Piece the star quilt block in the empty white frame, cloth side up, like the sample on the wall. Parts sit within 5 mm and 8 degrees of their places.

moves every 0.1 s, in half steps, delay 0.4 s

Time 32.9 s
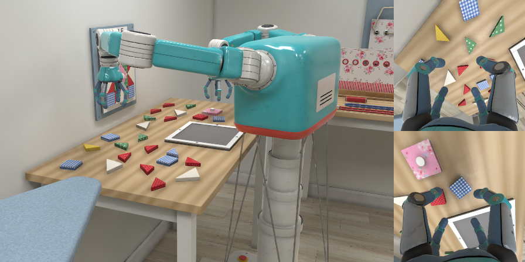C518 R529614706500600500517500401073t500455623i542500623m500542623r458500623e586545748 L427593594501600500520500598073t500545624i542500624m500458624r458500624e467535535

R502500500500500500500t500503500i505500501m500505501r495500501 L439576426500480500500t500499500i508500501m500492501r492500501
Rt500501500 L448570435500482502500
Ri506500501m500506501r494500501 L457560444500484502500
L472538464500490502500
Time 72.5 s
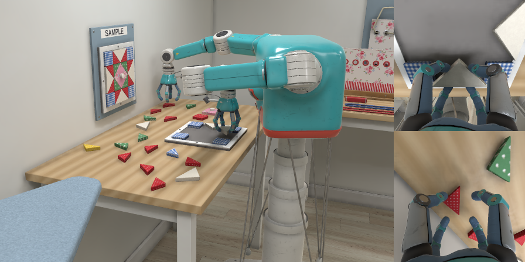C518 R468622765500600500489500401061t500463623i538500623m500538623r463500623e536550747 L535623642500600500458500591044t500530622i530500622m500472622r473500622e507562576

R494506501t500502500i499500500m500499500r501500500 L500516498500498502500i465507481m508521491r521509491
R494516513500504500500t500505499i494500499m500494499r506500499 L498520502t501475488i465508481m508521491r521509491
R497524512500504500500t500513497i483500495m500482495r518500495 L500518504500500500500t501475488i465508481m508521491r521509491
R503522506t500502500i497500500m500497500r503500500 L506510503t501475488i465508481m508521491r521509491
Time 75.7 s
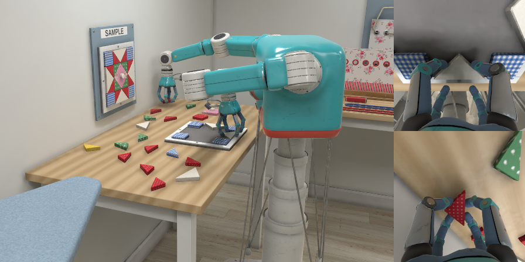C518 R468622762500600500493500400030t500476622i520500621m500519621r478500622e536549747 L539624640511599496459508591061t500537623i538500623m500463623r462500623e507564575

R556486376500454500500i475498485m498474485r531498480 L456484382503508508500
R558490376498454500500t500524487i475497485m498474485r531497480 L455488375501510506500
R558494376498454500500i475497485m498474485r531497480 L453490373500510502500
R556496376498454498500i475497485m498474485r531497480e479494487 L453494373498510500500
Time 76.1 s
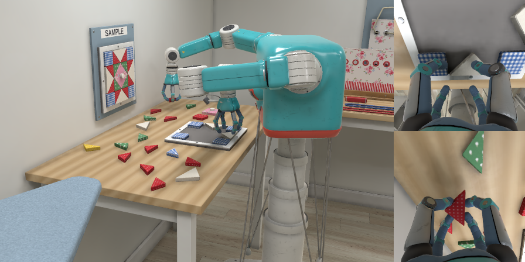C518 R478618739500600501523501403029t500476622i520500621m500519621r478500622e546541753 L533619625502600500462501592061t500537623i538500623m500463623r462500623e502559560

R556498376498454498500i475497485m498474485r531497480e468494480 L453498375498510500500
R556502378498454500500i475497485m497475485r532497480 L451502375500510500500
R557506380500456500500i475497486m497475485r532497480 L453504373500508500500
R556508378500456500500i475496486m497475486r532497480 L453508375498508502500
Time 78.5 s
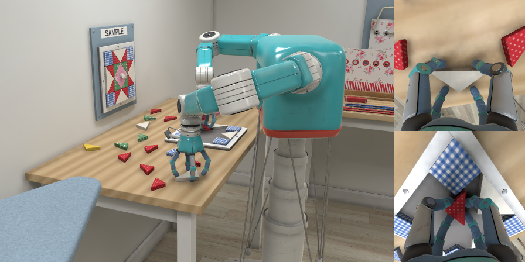C518 R512627661500600500594500466030t500477622i520500621m500520622r478500622e520550729 L503630548500600501482499598067t500540623i540500623m500460623r460500623e530551486

Rt499521489i480496489m498480490r528496483 Lt500497500i497500500m500502500r503500500
Rt500509496i491498496m498491496r513498494 Lt500489500i489500500m500511500r511500500
R502496500502500498500t500499500i501500500m500501500r500500501 L502496500t500488500i488500500m500512500r512500500
R502494498504500497500t500498500i502500500m500502500r499500500 Lt500489500i488500500m500512500r512500500
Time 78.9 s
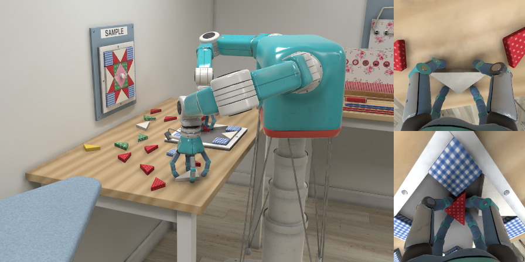C518 R512628662500600500594500466030t500477622i520500621m500520622r478500622e520550729 L503630548500600500482500598067t500540623i540500623m500460623r460500623e530551486

R500494498508500497500t500497500i503500500m500503500r498500500 Lt500494498i492500497m500508498r508500498
R500492498515500496500t500497500i504500500m500504500r497500499 Lt500487495i480500492m500520492r521500492
R500490498521500493500t500497500 Lt500479489i469500483m500532483r532500483
R500488496527500491500t500499500i504500500m500504500r497500500 L500498498t500479489i469500484m500533482r533500482
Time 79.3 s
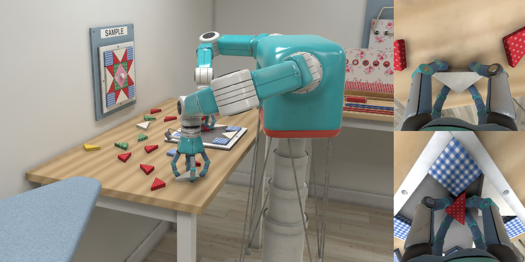C518 R512628662501600501594500466033t500475622i521500622m500521622r476500623e519550728 L503630548500600500482500598049t500531623i532500624m500468623r468500623e530551486

R500486496534500488500t500499500i505500501m500505501r497500501 Lm500534482r534500482
R500486496536500486500i505500501m500505501r497500501 Lt500481491
R503490494536500488500t500499501 L502496500
R505492505523500493500 L502488500r534499481
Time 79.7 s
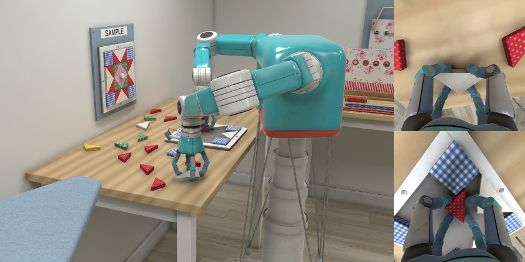C518 R512626661506599514594500466040t500471623i525500622m500525622r473500622e514549720 L503630548500600501482499598044t500527622i527500622m500469623r470500623e530551486

R508496519508500497500t500499500r499500500 L502478500e500484500
R509498527i501500501r499500500e506490519 L502468502e500478500
R510498530m500501500 L502464500
R509496525 L500470498i472499486m499534482r534499482
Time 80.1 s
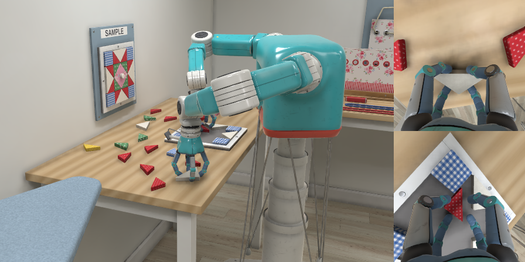C518 R512624661515591539594500465046t500470623i529500623m500530623r470500623e509548708 L503630548500600501482499598044t500526621i527500622m500469623r470500623e530551485

R507498521 L502480500i472499486m499534482r534499482
R504498515 L501488506498496500500i472498486m499534482r534498482
R503498506 L502492514500490500500i472498486m498534482r534498482
R502490500498500502500 L503490539500476500500i472498486m498534482r534498481
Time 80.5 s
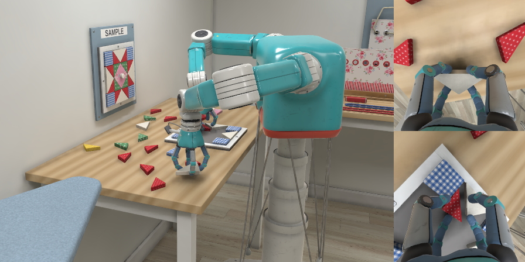C518 R514624667515590540594500465047t500469623i531500623m500530623r470500623e511546712 L503623548500600501482499598044t500526621i527500622m500469623r470500623e531547485

R500482498492500503500 L508486565500460500500i472498486m498534482r534498481
R494480499481500508500 L509484590500446500500i472498486m498534482r534498481
R488480502470502512500 L509484604500436500500i472498486m498534481r534498481
R461482507466508514500 L510486610500430500500i472497486m498534481r534498481e430518590
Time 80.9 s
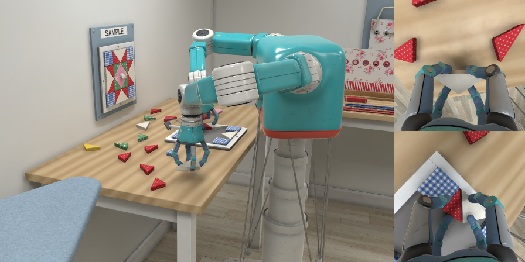C518 R514623669515591539594500465048t500469623i531500623m500531623r470500623e512546715 L503621552500600500473500596044t500526621i527500622m500469623r470500623e528547487

R432484512466516514500 L512490612500428502500t500482492i472497486m498534481r534497481
R405490514468522514500 L512494612500428502500i472497486m497534482r534497481
R387494514472524513500 L512496612502428500500i472497486m497534482r534497481
R379496513483524508500 L510500612502428500500i472497486m497534481r534497481
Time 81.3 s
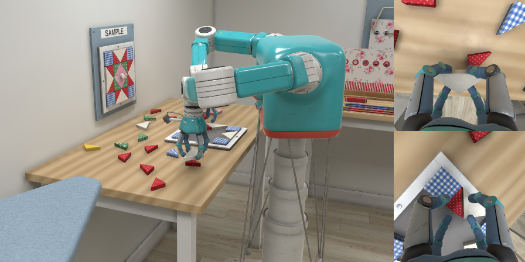C518 R510619669508598520593500463048t500469623i531500623m500531623r470500623e518543726 L505619574500600500433500574044t500526621i527500622m500469623r470500623e513552503

R377498513494524503500 L510502610502428500500i472497486m497535481r534497481
R376502511500526502500 L510506610502428500500i472497486m497534481r534497481
R378508511502526502500 L510510610500430500500i472497487m497534482r534497481
R392510511502522502500 L512510600500436500500i473497487m497534481r534497481
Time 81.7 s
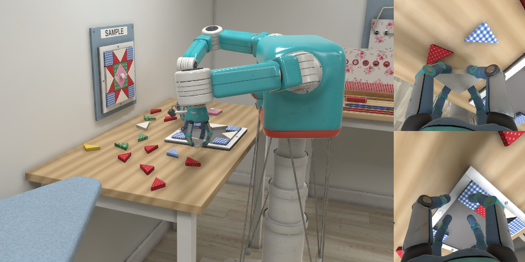C518 R486618672501600500585499447048t500469623i531500623m500531623r470500623e521545732 L507618599499600500404500528044t500526621i527500622m500469623r470500623e503557528

R408510509500520502500 L509510586502444500500i473496487m497534481r534497481
R437506504500514502500 L507508557502462500500i473496487m497534481r534497481
R468504502502508502500 L504502529500480500500i473496487m497534481r534497481
R488500501 L502498512i473496487m497534481r534497481
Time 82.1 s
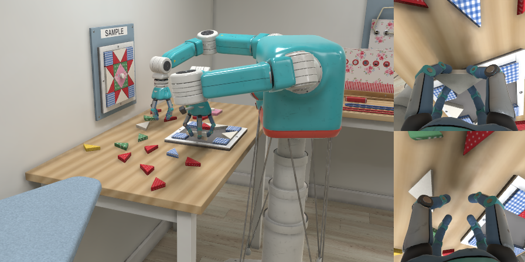C518 R459620675501600500574499433048t500469623i531500623m500531623r470500623e514550719 L509621623500600499403500477044t500526621i527500622m500469623r470500623e502562552

Li473496487m497534481r534496480
R502496500500500500500 Li473496487m496534481r534496480
Li473496487m496534481r534496481
Rt500497500i503500499m500503500r497500500 L502498498t500483493i473496488m496534482r533496482
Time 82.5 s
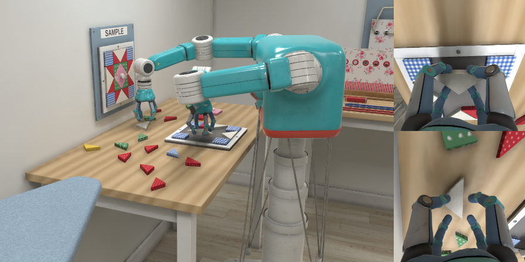C518 R450622676500600500569500427048t500469623i531500623m500531623r470500623e511553712 L510622631500600499409500459044t500526621i527500622m500469623r470500623e503564560

R502498500t500490500i510500499m500510500r490500500 L502506496502498500500i473496488m496534482r534496482
R500500500i510500500 L503516492502494500500i474496488m496534481r534496481
R498510500 L503520492i474496487m496535480r534496480
R496522500 L502520498i474496487m496535480r534496480
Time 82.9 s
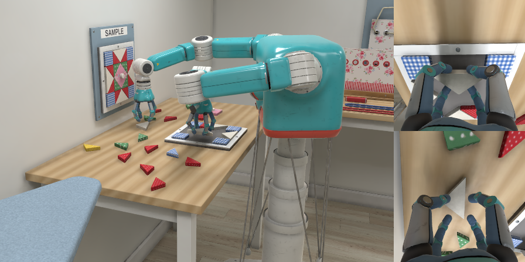C518 R450622676500600500569500427048t500469623i531500623m500531623r470500623e511553712 L510622631500600499409500459044t500526621i527500622m500469622r470500622e503564560

R496528500 L500514500i474496487m496534481r534496481
R498526500 L502508500i474496488m496534482r533496482
R500518500 Li474495488m496534482r533496482
R502512500 L502498500i474495487m496534481r534496481
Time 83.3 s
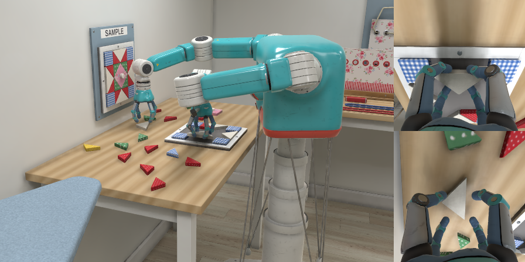C518 R449624676500600500569500427067t500460623i540500623m500540623r460500623e511554710 L510627630500600500410500456044t500527622i527500622m500469622r470500622e503567559

Li474495488m496534481r534496481
Li474495488m496534481r534496481
Rr499500500 Li474495488m496534481r533496482
Li474495488m496534481r533496482
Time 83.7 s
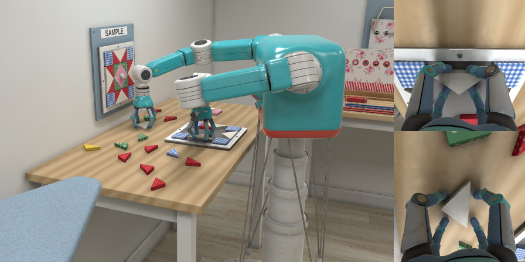C518 R448629676500600500569500427067t500460623i541500623m500540623r460500623e510557709 L510628630500600500410500456044t500527622i527500622m500469622r470500622e503567559

R502498500t500502500i497500500m500498500r502500500 Lt500485494i478498490m498530485r530498485
Rt500511500i489500500m500489500r511500500 Lt500494498i490498497m498514496r514498496
R502496500t500511500i488500500m500488500r512500500 L502498500498500502500t500501500i501500500m500500501r500500501
Rt500511500i488500500m500488500r512500500 L502496500494500503500t500502500i502500500m500498500r499500500
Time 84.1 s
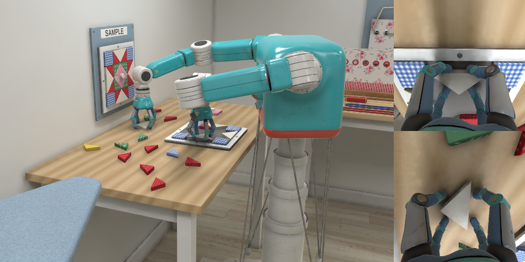C518 R448630676500600500569500427067t500460623i541500623m500540623r460500623e510557709 L510628630500600500410500456044t500527622i527500622m500469622r470500622e503567559

Rt500505499i492500498m500492498r507500498 L502492500492500503500t500503500i503500500m500498500r498500500
Rt500513495i480500492m500481493r520500493 L502490500485502504500t500504500i503500500m500497499r497500499
Rt500522490i469500484m500470485r532500484 L502490498481502508500t500507501i508500501m500495500r495500500
R502496500t500524488i468500483m500469483r534500482 L499492492485502506500t500506501r495500500
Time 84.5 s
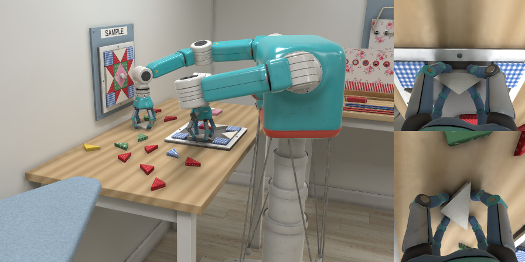C518 R449629676500600500569500427050t500469623i532500623m500532623r468500623e510557709 L510628630499600499410499456047t500528622i529500622m500467623r468500623e503567560

Ri471500485m500471485 L494494481m500498500r497500500
Rm500472486 L493498477t500502500r499500500
Rt500524489i472499486 L495498479t500502500
R502488500i472499486m499472486r534499482 L496498485
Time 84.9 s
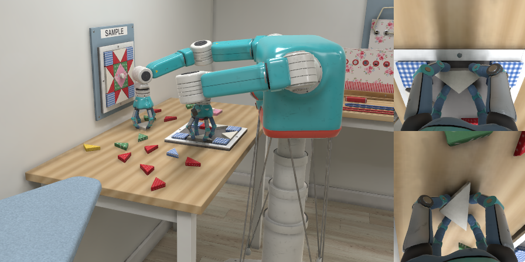C518 R449629676500600500569500427044t500470623i527500622m500527622r469500623e510557709 L510627629495599487410490458059t500535623i535500623m500463623r463500623e504564565

R502476500 L499498492
R504466499500496500500 L502490498
R508464497500488500500i472499486m499472486r534499482 L504480502502500500500
R519466492500472500500i472498486m499472486r534499482 L500476498506502499500
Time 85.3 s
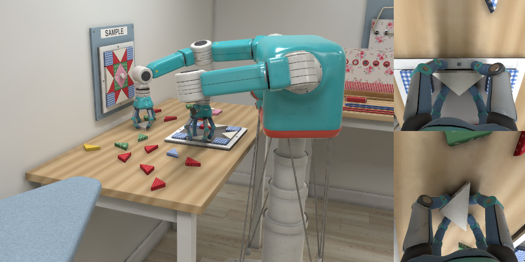C518 R449629676500600500569500427044t500470622i527500622m500527622r469500623e510557709 L508626625495599487410490459061t500537623i537500623m500462623r462500623e503564561

R532474488500452500500i472498486m498472486r534498482 L495474489511504495500
R542482483500434500500i472498486m498472486r534498482 L480476465511510493500
R549488480498422500500i472498486m498472486r534498482e509482525 L463478439511520495500
R551490480498418500500i472498486m498472486r534498482 L450482417511528495500
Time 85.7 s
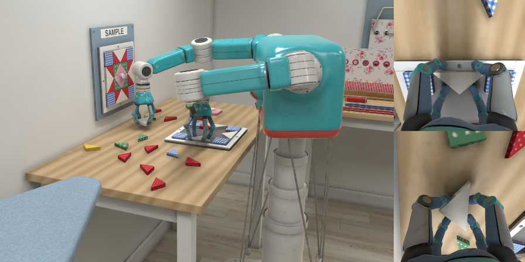C518 R450623676500600500574500432044t500470622i527500622m500527622r469500623e511553712 L508624625495599488409490459062t500538623i537500623m500462623r462500623e502562560

R553490480500416500500i472498486m498472486r534498482 L440486402509532495500
R553492478500416500500i472497486m497472486r534498482 L436488395506534497500
R553494478498416500500i472497486m497473486r534497482 L437492393502536500500
R553496480498416500500i472497487m497473487r534497482 L437498393500536502500e525480414
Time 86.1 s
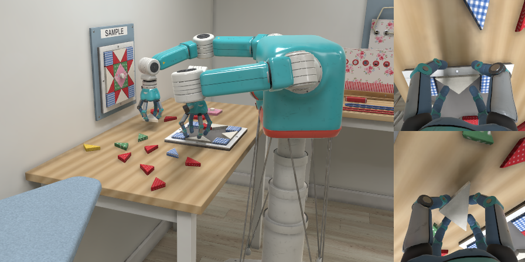C518 R460620671500600500599500486044t500470622i527500622m500527622r469500623e513549718 L500619613499600498404498471062t500538623i537500623m500462623r462500623e501560542

R553498480500416500500i472497487m497473487r534497482 L436500395498536500500
R553500478500416498500i472497487m497473487r534497482 L436506395498534500500
R553500480500416498500i473497486m497473486r535497481 L438512398500534500500
R553500480498416500500i473497486m497473486r535497481 L443512406500532500500
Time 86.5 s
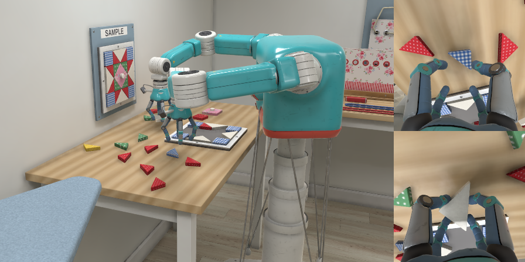C518 R470619667500600500591500542044t500470622i527500622m500527622r469500623e515548722 L488618592500600501400500494062t500538623i537500623m500462623r462500623e505557520

R553502480498418500500i473496487m497473487r535497481 L452510419500528502500
R553504480500418500500i473496487m496473487r535497481 L468506446500520502500
R553504478500416500500i473496487m496473487r535497481 L484504470500510500500
R547504482498424500500i473496487m496473487r535496481 L493500489500504500500
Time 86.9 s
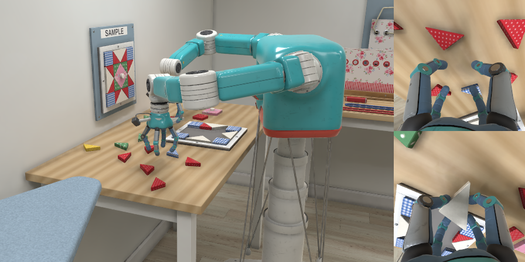C518 R483619662500600500540500592044t500470622i527500622m500527622r469500623e516547723 L472621567501600501403500523062t500538623i537500623m500462623r462500623e511555507

R540504485498436498500t500524488i473496487m496473487r535496480e497498494
R528502489500456500500i473496487m496474487r535496480
R515500494500476500500i473496487m496474487r534496481
Rt500524489i474496487m496474487r534496482
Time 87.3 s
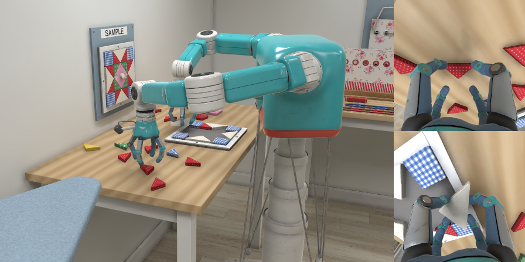C518 R493621657500600500486500599044t500470622i527500622m500527622r469500623e516548723 L467622559500600501405500532062t500538623i538500623m500462623r462500623e513556504

R504498500i474496487m496474487r534496482
Ri474496488m496474488r534496482
Ri474496488m496474488r534496482
R500498500i474495488m495474488r534496482 L502498500t500498500i497500500m500502500r502500500
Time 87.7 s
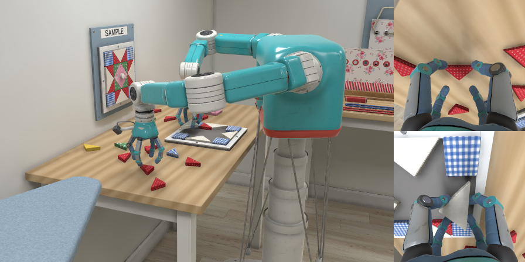C518 R498622656500600500458500591044t500470622i527500622m500527622r469500622e516548723 L467622559500600501405500532062t500538623i538500623m500462623r462500623e513555504

R500504500500498502500i474495488m495474488r534496482 L506510501i496500499m500504500r504500500
R500514498i474495488m495474488r534496482 L508524501498502502500t500490498i485500496m500515497r515500497
R500520498i474495488m495475488r534496481 L508530503t500499500i498500500m500501500r501500500
R500520500i474495488m495475488r534496481 L504530502t500490498i487500497m500513497r513500497
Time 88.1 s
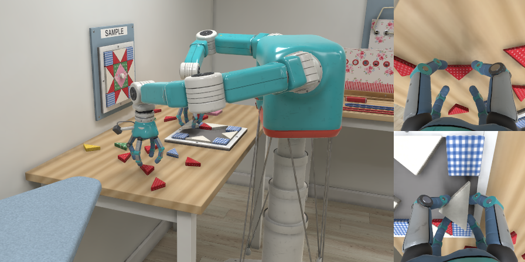C518 R498622656501600500458500591044t500470622i527500622m500527622r469500622e516548723 L467622559500600501405500532062t500538623i537500623m500462623r462500623e513555504

R502514500i475495488m495475488r534495481 L502522500t500502501i505500502m500496501r496500501
R502506498i475495488m495475488r534495481 L502512498m500496501r496500501
Ri475495488m495475488r534495481 L502504498
R502498500i475495488m495475488r534495481 L502500500
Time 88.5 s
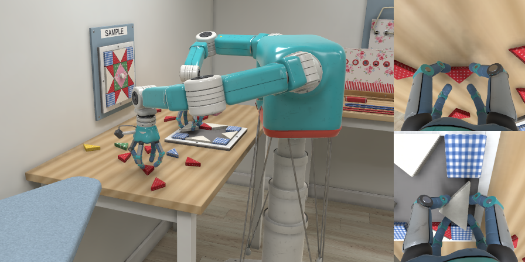C518 R497626655500600500457500590044t500470622i527500622m500527622r469500622e515550722 L468628559500600500406500533049t500532622i529500622m500470622r470500622e513559505

Ri475495489m495475489r534495482 Li504500500m500497501r497500501
Ri475495489m495475489r534495482 Lm500497501
Rt500521491i478496491m496478491r530496485 Lt500498500i499500501m500500501r500500501
Rt500509497i490498497m498491497r514498496 L502498500t500489500i489500501m500509501r510500501
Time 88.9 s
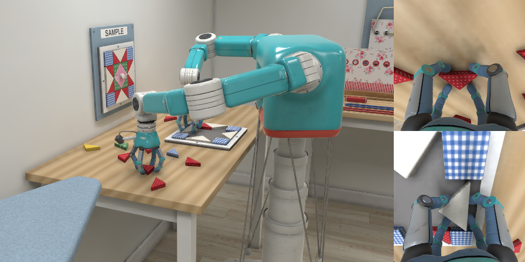C518 R498627655500600500457500590044t500470622i528500622m500527622r469500622e515551722 L468631559499600500406500533051t500533623i531500623m500468622r468500622e513560505

R500496500502498502500t500499500i501500500m500501500r499500500 Lt500488500i489500500m500511500r511500500
R500496500503500506500t500498500i502500500m500502500r498500500 L502498498t500489500i487500500m500512500r512500500
R502494500503500510500t500497500i502500500m500502500r498500500 Lt500495498i490500497m500509497r509500497
R504490500504502515500t500497500i503500500m500503500r497500500 Lt500488494i480500491m500520491r520500491
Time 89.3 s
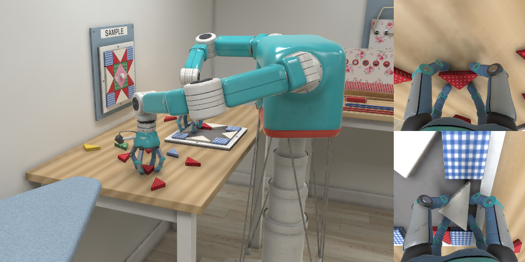C518 R498627655500600500457500590044t500470622i528500622m500528622r469500622e515551722 L468630559499600500406500533048t500530623i532500624m500469623r469500623e513560505

R502490502506502519500t500495500i507500500m500507500r496500500 Lt500480488i470500481m500531481r531500481
R494492503506500515500 Lt500479488i469500480m500532479r532500479
R483494506t500498501m500505501 Li471500482m500533479r533500479
R479496507i503500501m500503501 Lt500482490r533500479
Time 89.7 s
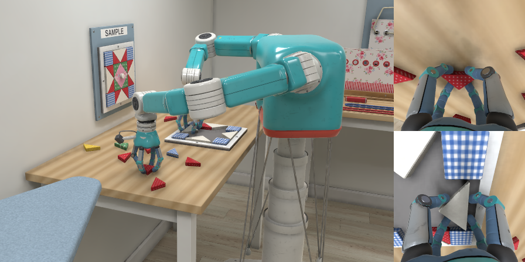C518 R497626656492600503458494590051t500466622i531500622m500530622r466500623e515550721 L468630559500600500406500533031t500521622i522500623m500477623r477500623e513560505

R479498507
R485498506 L502488500
R494496503 L502476500
R502490500 L503466506500502500500
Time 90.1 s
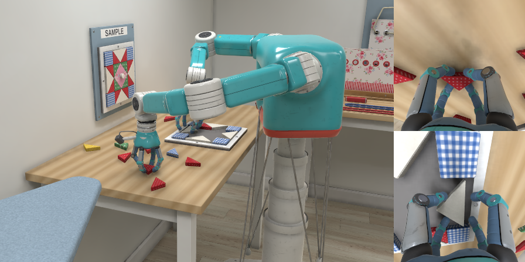C518 R494626657486599505458489590061t500462623i537500623m500537623r462500623e515549721 L468631559500600500406500533029t500519621i520500622m500477623r477500623e513560505

R506482501498502498500 L508462515500508500500
R507476505497502494500 L519462539500520500500i473499483m499533479r533499478
R508472515497500490500 L530468566500536500500i473499483m499533479r533499478
R513472544496502487500 L539474592500550500500i473499483m498533478r533499478
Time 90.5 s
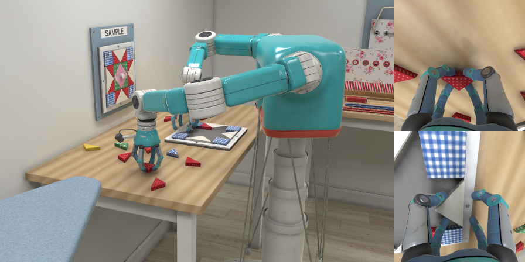C518 R492626658486599505458489590062t500462623i538500623m500537623r462500623e515549721 L468628559500600500406500533029t500519621i520500622m500477623r477500623e513558505

R517474577496504487500 L547480607500556500500i473499483m498533478r533499478
R523480608495504489500e566472587 L550484615500560500500i473499483m498533478r533499478e481502536
R525484624495506491500 L552488615500562500500i473498483m498533479r533499478e467494585
R526488632499506494500 L550492615498562500500i473498483m498533479r533498478e470496595
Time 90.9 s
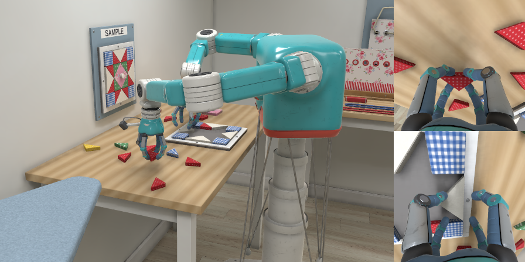C518 R494620662493600503459495591061t500463623i538500623m500537623r462500623e518545727 L474620573500600500417500556029t500519621i520500622m500477623r477500622e509555511

R528496632500506498500 L550494615500560500500i473498483m498533478r533498478
R526502618500506500500 L550500613500560500500i473498483m497533478r533498478
R522504601500506500500 L550504613500562500500i473498483m497533478r533498478
R515504570 L550508613500562500500i473498483m497533478r533498478
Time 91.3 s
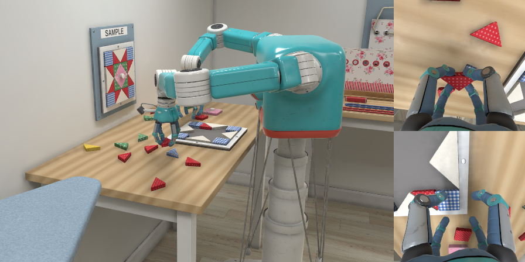C518 R499617688499600500463500593061t500463623i538500623m500537623r462500623e536540746 L485618599500600500452500588029t500519621i520500622m500477623r477500622e502555529

R507502537 L549510611502560500500i473498483m497533478r533498478
R502500512 L544512600502554500500t499483491i473498484m497533479r533498478
R502498502 L539512588500546500500i473498484m497533479r533498478
L527508560500532500500i473497484m497533478r534498478
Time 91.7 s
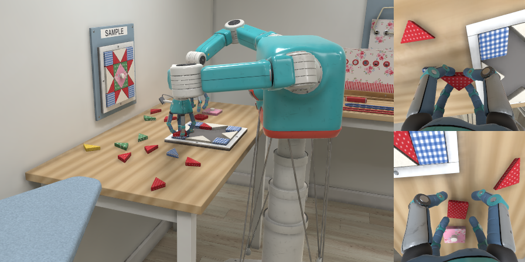C518 R503618710499600500466500594061t500463623i538500623m500537623r462500623e553537756 L494619621500600500492500600029t500519621i520500622m500477623r477500622e501557553

L514502530502518500500t499483491i474497484m497533478r534498477
L505500509t499483491i474497484m497533478r534498478
L504498502t499483491i474497484m497533478r533498478
Lt499483491i474497484m496533478r533497477
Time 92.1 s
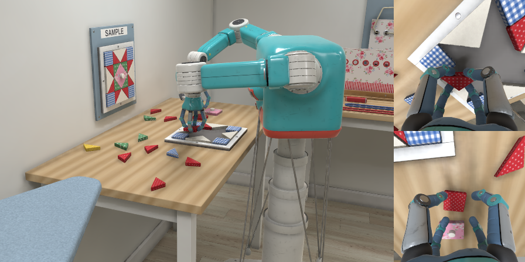C518 R504618713500600500466500594061t500463623i538500623m500537623r462500623e555537757 L504622643500600500532500595029t500519621i520500622m500477623r477500622e505558572

Lt499483491i474497484m496533478r534497477
Lt499483491i474497485m496533478r533497478
L498506500i474497485m496533478r533497479
L496516501498500502500i474497485m496533478r533497479
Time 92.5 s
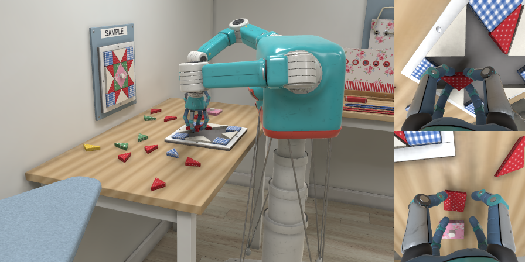C518 R504618712500600500466500594061t500463623i538500623m500537623r462500623e554537757 L505622644500600501535499594029t500519621i520500622m500477623r477500622e505558573

L498520502i474497485m496533478r533497478
L500520502t499484492i475497485m496533478r533497478
L502514500t499484492i475497486m496533478r533497478
L502508500t499484492i475497486m496533478r533497478
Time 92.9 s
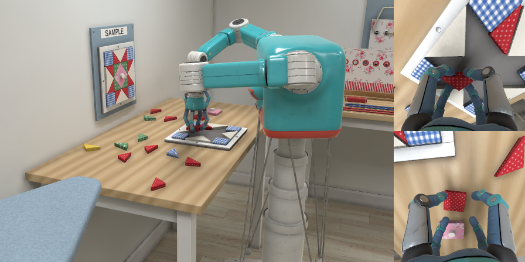C518 R504618712500600500466500594061t500463623i538500623m500537623r462500623e554537757 L504624644500600500535500594029t500519621i520500622m500477622r477500622e505559573

Lt499484491i475497485m496533477r533497477
Lt499484491i475497485m496533477r534497477
Lt499484492i475497486m496533478r533497478
Lt499484492i475496486m496533478r533497478
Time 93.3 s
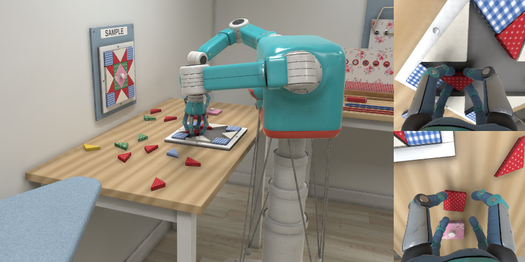C518 R504618712500600500466500594061t500463623i538500623m500537623r462500623e554537757 L504628645500600500535500594029t500519621i520500622m500477622r477500622e506561574

Rt500503500i497500500m500497500r502500500 Lt499486493i478498488m496530482r529498482
Rt500503499i496500499m500496499r504500500 Lt500494497i490499496m498514494r513499494
Rt500511497i485500496m500485496r515500497 Lt500501500i501500500m500500501r500500501
Rt500501500i498500500m500499500r501500500 L502496498501500504500t500502500i502500500m500499500r499500500
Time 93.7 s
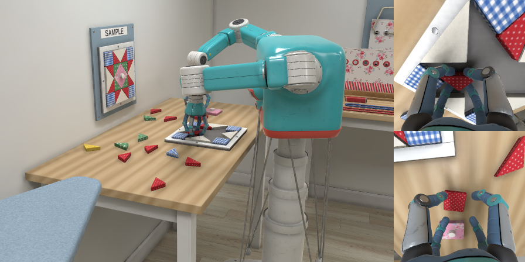C518 R504618712500600500466500594061t500463623i538500623m500537623r462500623e554537757 L504628645500600500535500594029t500519621i520500622m500477622r477500622e506561574

Rt500508499i489500498m500490498r510500498 L502494498505500511500t500503500i503500500m500498500r498500500
Rt500496502i505500502m500505502r496500502 L504490499506500515500t500504500i503500500m500497499r497500499
Rt500497501i504500501r497500501 L504488500507500521500t500507501i508500501m500495500r495500500
L504488500511500528500t500507501m500495500
